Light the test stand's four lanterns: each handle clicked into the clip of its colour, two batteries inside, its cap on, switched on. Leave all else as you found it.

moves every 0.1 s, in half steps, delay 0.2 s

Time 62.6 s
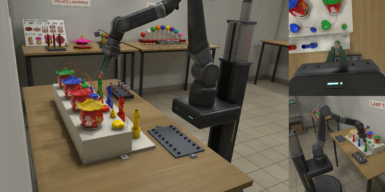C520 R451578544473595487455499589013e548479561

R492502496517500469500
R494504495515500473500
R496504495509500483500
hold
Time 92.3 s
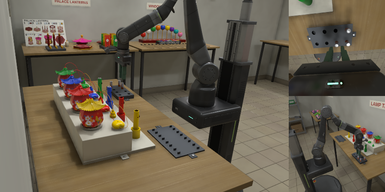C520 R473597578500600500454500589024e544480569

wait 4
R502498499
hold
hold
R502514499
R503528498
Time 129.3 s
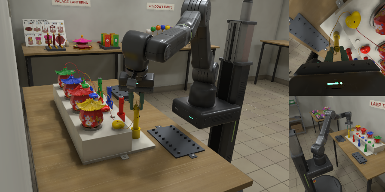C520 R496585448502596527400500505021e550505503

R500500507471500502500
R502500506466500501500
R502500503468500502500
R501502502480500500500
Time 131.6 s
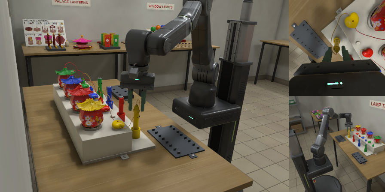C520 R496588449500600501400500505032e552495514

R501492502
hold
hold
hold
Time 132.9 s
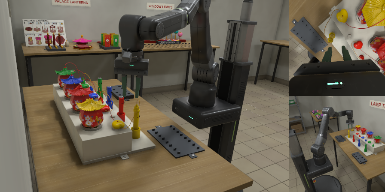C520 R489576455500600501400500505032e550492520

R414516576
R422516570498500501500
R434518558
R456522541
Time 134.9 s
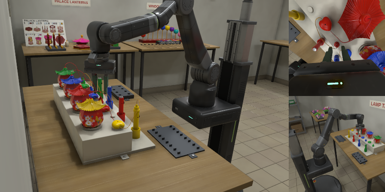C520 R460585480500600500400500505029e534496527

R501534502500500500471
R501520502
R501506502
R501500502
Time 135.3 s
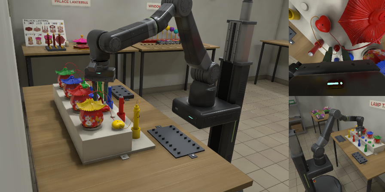C520 R460592480500600500400500505029e533498525

hold
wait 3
R503492500
R508484501503500500500
R527468499510500500500
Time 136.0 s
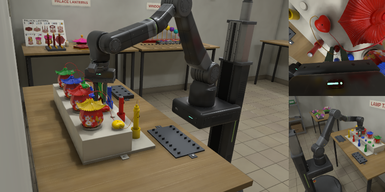C520 R460593480500600500400500505021e533498525

R549456498517500499500
R575450496527500499500
R588456496532500498500
R570474496524500499500
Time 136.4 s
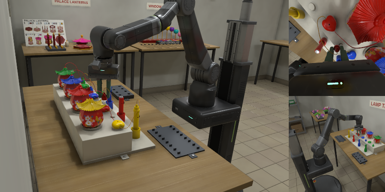C520 R467585480500600509400500505021e540494524

R543496500516500498500
R518508501509500498500
R507510502
hold
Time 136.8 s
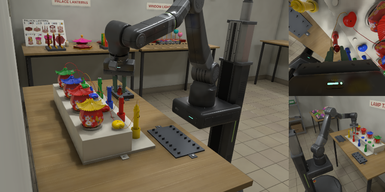C520 R480581478501597525400500505021e545493521

hold
hold
hold
R501504502501500502508
R501510502502498503500
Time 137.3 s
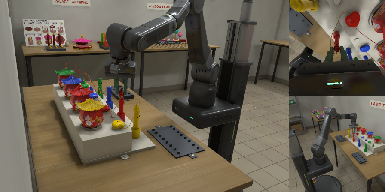C520 R481583478502597526400500505021e545494521

R501510502
R500506503
R499502506500500500508
R500502507497500500500
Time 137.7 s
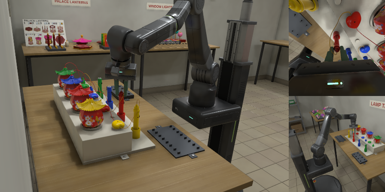C520 R481584478500596527400499504021e545494520

R502502506486502501500
R502502506471502502500
R502502506466500501500
R501502504468498502500
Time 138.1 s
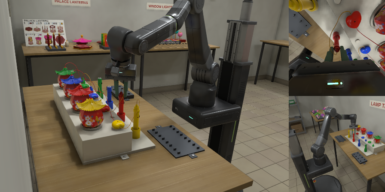C520 R481585479500597523400499505022e545493522

R500500503478500501500
R501500502
hold
hold
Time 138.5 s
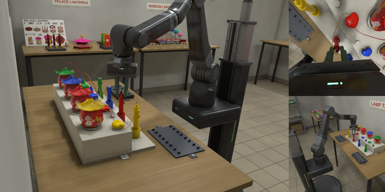C520 R481586480499600501400498505022e548487530

hold
R501504502500500500490
R501508502
R501512502
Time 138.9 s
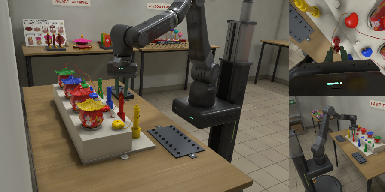C520 R481586480499600501400499505022e548488530

R501518502
R501520502
R501524502
R501526502
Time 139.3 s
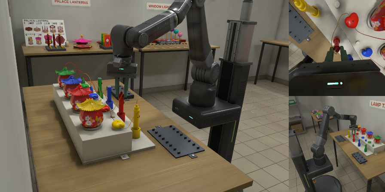C520 R481586480498600501400498505021e547488530

hold
hold
R502518503502498499511
R502512503
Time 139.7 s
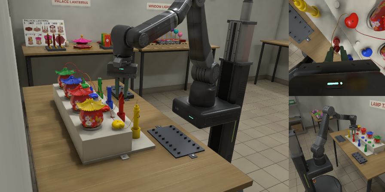C520 R480586480498600500400498505021e547488530

R501508502502500499500
R501506502
R501492502
R502488503
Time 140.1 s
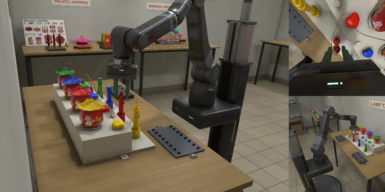C520 R480588480499600501400498505032e547488530

hold
R501496502
hold
hold
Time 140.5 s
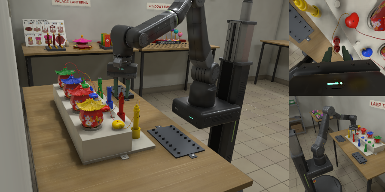C520 R481586480498600501400498505032e548488530

R501488502
R500476503
R495462506
R485456514
R464466532
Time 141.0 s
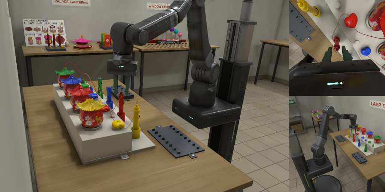C520 R480582480498600501400498505032e548487531

R443484551499500498497
R426498567
R416504575
R414508576500500500500
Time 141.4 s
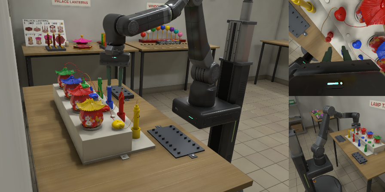C520 R469577490499600501400499505032e543487535

R415508573
R421510568500500500500
R434512558
R458516540498500501500
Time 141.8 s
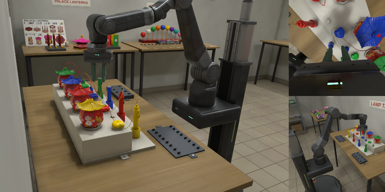C520 R450579506500600500400500505029e532492539

R479520521
R493518508
R498512501
R503504500
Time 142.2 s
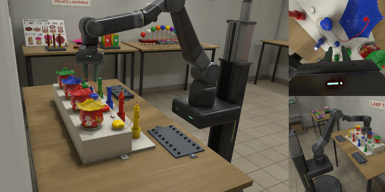C520 R444583512500600500400500505029e527494540

R503500500
hold
hold
R501514502
R501530502
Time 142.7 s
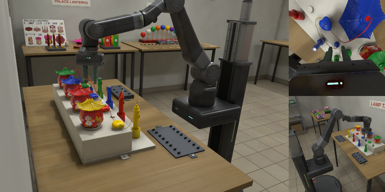C520 R444584512500600500400500505029e527494540

R503538500
R503532500500500500471
R503520500
R501508502
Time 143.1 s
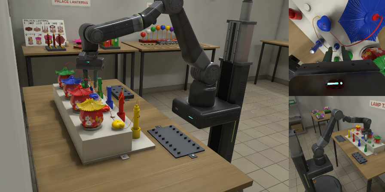C520 R444591512500600500400500505029e525496539

R501502502
hold
hold
hold
hold
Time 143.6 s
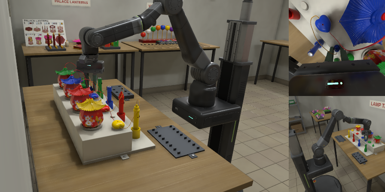C520 R444592512500600500400500505020e525496539

R503496500
R507486500503500500500
R527468499510500500500
R550454497517500499500
R576450494527500499500
R588454493532500498500
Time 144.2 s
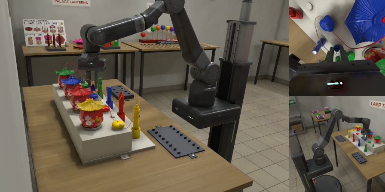C520 R449587511500600507400500505020e530493538

R572472495524500499500
R543494500516500498500
R518508501
R506510501
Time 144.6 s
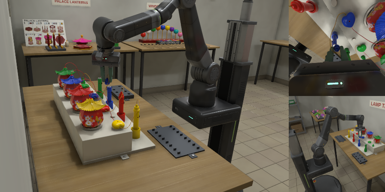C520 R463581510501597523400500505020e538489536

hold
hold
hold
R503506500501500502508
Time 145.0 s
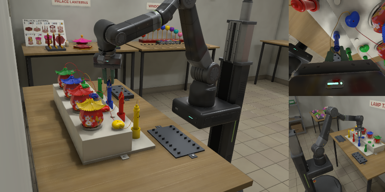C520 R464582510502597525400500505020e538489535

R503510500503500500500
R501510502
R500506503
R501504504
R502502506498500501500
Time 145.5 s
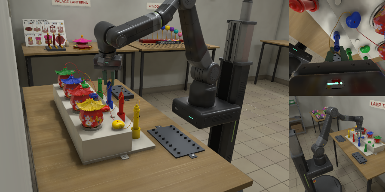C520 R465584510502596526400500505020e538490534

R502500506486500501508
R501502504471500502500
R501502504466500501500
R501502504467502500500
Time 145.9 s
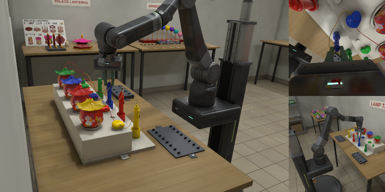C520 R465585510501598520400500505021e539488538

R500502503480502500500
R501504502493500500500
hold
hold
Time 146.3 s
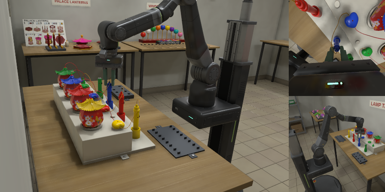C520 R464585511500600501400500505020e541486543

hold
R501506502500500500490
R501510502
R501514502
R501518502
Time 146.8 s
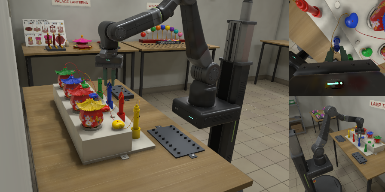C520 R465586511500600500400500505020e541486543

R501522502
R501528502
hold
hold
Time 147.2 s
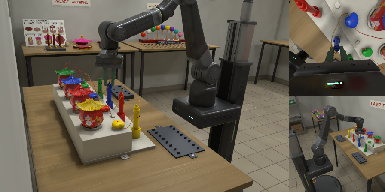C520 R465586511500600500400500505020e541486543

R501522502502500499512
R501514502
R501510502
R501506502
R502490499
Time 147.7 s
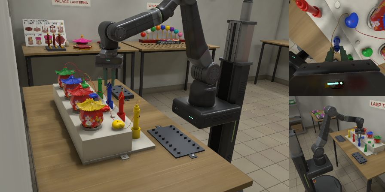C520 R465587511501600500400501505032e540486543

R503486500
hold
R501496502
hold
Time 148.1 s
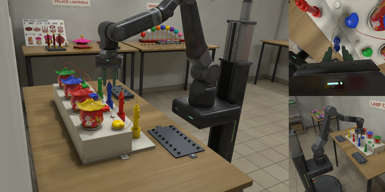C520 R465585511500600500400500505032e541486543

hold
R501490502
R501478502
R495464506
R485456514
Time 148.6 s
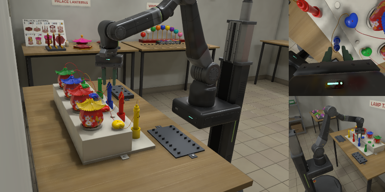C520 R465583511500600500400500505032e542485543

R466466531
R445484550
R424500566
R415506573
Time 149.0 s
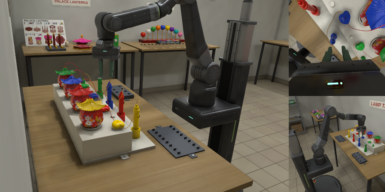C520 R457576517501600500400500505032e539486546

R414510576
R416510575
R423512567500500503500
R435514557
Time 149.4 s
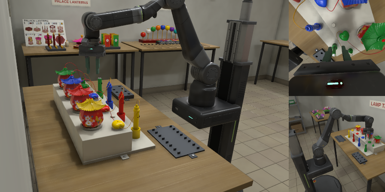C520 R439578534501600500400501505032e525492550

R456518539
R479520521
R495516506
R501512502
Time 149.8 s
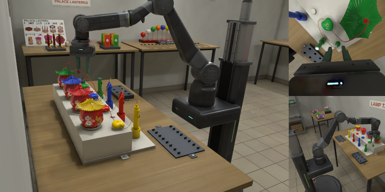C520 R428582543500600500400500505032e517498552

hold
hold
hold
hold
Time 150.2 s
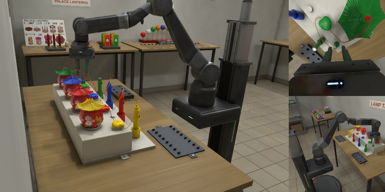C520 R428584543500600500400500505032e516498552

hold
R502498499
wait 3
R504514499
R504530499
R502536499
R500534500500500500468
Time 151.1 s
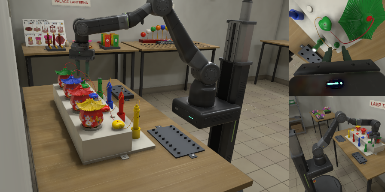C520 R428588543500600500400500505032e516499552

R501522502
R503508500
hold
hold
